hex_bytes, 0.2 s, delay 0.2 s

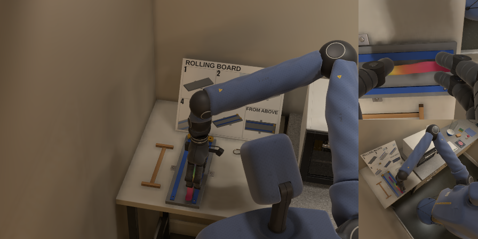R 67 1443 1443, 0 100 1, -32 1 -95, 58, tips 0 -47 177, 15 34 178, -15 35 178. Base. Camera 1527, 0 63 78, 100 0 0

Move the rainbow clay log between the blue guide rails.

7A388D8147FE802837B588007F37FA8007F27F98007F27F9800800800
